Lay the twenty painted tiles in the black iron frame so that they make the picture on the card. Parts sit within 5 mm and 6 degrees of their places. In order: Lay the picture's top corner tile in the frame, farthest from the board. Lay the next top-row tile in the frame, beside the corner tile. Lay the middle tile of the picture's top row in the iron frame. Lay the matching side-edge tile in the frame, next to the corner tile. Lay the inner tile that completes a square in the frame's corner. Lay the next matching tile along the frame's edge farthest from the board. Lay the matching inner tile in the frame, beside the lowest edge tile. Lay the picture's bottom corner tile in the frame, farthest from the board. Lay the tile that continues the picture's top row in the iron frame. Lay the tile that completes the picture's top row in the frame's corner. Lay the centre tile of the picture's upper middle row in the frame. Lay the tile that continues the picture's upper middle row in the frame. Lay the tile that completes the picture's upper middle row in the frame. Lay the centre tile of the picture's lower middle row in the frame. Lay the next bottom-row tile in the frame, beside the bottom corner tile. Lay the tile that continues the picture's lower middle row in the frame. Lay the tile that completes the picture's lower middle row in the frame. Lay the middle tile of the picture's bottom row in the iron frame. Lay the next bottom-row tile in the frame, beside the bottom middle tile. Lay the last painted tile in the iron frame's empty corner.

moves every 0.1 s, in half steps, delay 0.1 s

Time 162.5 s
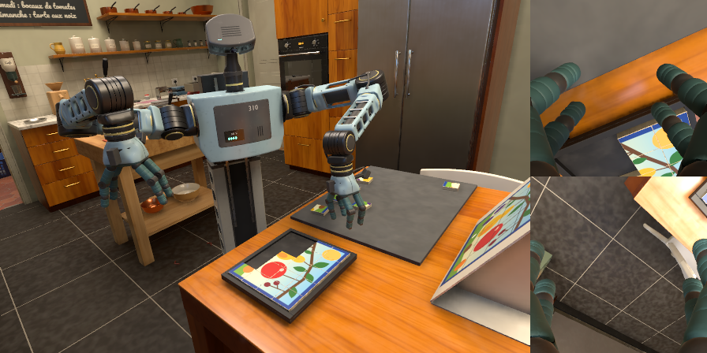C521 R424565406500600501600500493112t519434631i519566631m481566631r481434631e371528460 L552612448507599492534490407059t519537631i519462631m481462631r481537631e585531511

L652500591508538499500
L652502591506538499500
L652502591506538499500
L654502591506538499500
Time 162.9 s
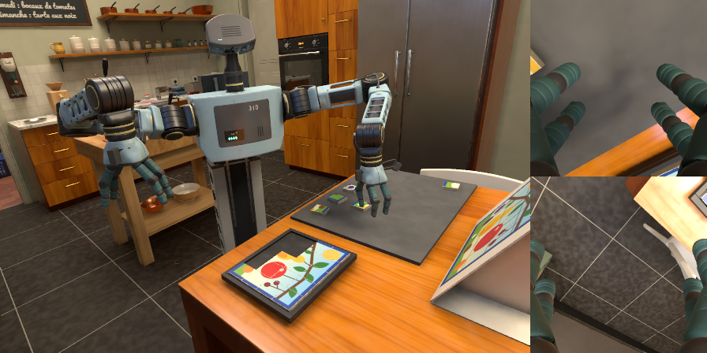C521 R424565406500600501600500493112t519434631i519566631m481566631r481434631e372528460 L576612462505600493514493401059t519537631i519462631m481462631r481537631e595534533

L654500591506538499500
L654500591506536499500
L652500589506536501500
L652500589506536501500
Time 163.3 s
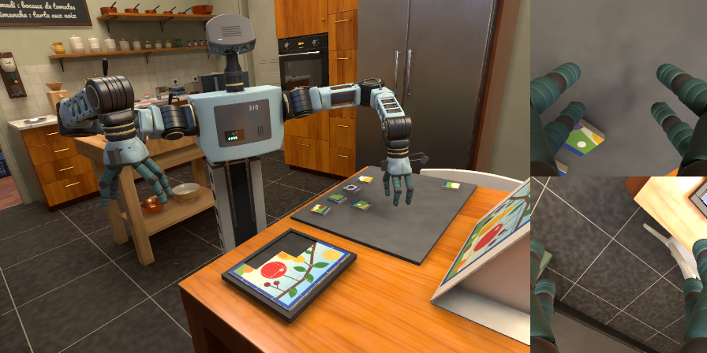C521 R424565406500600501600500493112t519434631i519566631m481566631r481434631e372528460 L600612476504600495494495400059t519537631i519462631m481462631r481537631e598539552

L652502591506538501500
L654500591504538499500
L654500591504538499500
L654500591504538499500
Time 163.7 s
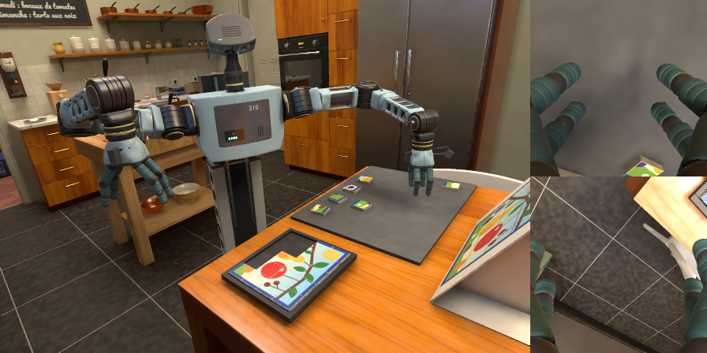C521 R424565406500600500600500493112t519434631i519566631m481566631r481434631e372528459 L623612490502600497474497404059t519537631i519462631m481462631r481537631e597543562

L652500591504538499500
L650502589504538499500
L633506580504538499500
L613512567504536499500
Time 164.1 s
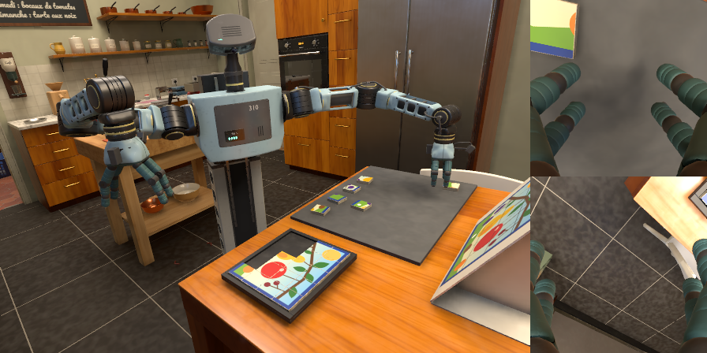C521 R424565406500600500600500493112t519434631i519566631m481566631r481434631e372528459 L647613504500600498454499411059t519537631i519462631m481462631r481537631e597544562

L581512549502530498500
L555510533502524498500
L531506519
hold
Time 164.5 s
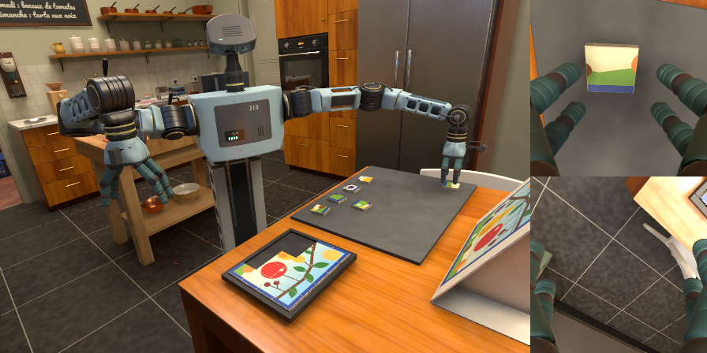C521 R424565406500600500600500493112t519434631i519566631m481566631r481434631e372528459 L660615511499600500441499419059t519537631i519462631m481462631r481537631e598544554

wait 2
L500498502
hold
L498500502
L498518502
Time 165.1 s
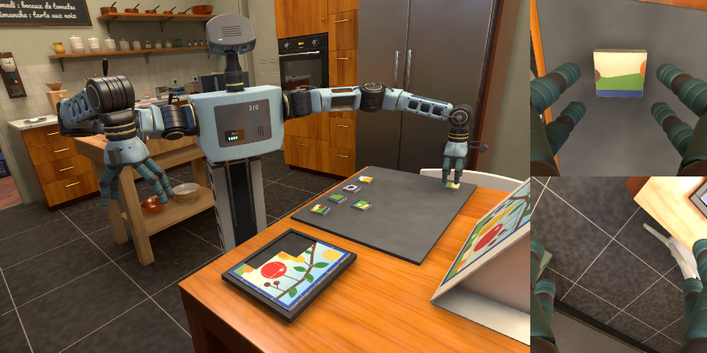C521 R424565406500600500600500493112t519434631i519566631m481566631r481434631e372528459 L661615512500600500439500421059t519537631i519462631m481462631r481537631e598544552

L498536502t500497500i500504500m500504500r500496500
L498542502500502498500t500496500i500505500m500506500r500494500
L498538502t500495500m500504500r500496500
L498524502t500495500i500505500m500505500r500495500
